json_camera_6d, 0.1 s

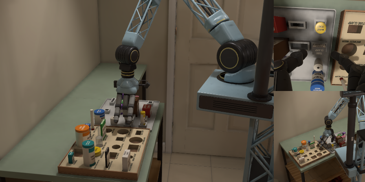R -41 99 1581, 1 94 34, -17 34 -92, 62, tips 0 -44 176, 30 124 157, 0 41 178, -30 122 160. Camera 717, -1 -94 -34
{"arm": {"position": [-0.041, 0.099, 1.581], "rotation": [0.985, 0.054, -0.164, -0.173, 0.341, -0.924], "gripper": 0.062, "thumb": [0.000, -0.044, 0.176], "index": [0.030, 0.124, 0.157], "middle": [0.000, 0.041, 0.178], "ring": [-0.030, 0.122, 0.160]}}

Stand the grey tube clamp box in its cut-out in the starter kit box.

{"arm": {"position": [-0.039, 0.115, 1.588], "rotation": [0.985, 0.054, -0.164, -0.173, 0.341, -0.924], "gripper": 0.053, "thumb": [0.000, -0.039, 0.176], "index": [0.030, 0.124, 0.158], "middle": [0.000, 0.036, 0.178], "ring": [-0.030, 0.125, 0.157]}}
